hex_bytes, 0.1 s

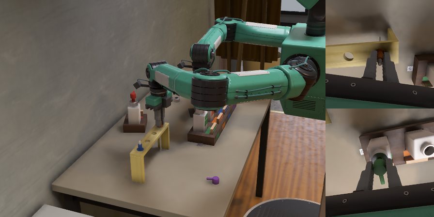R 134 705 1553, -1 100 0, 38 0 92, 23. L -32 734 1438, 0 100 0, 60 0 80, 11. Base. Camera 867, -1 43 91, 100 3 0

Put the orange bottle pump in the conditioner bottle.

800800800800800800A08800800800800800800FFF800800800
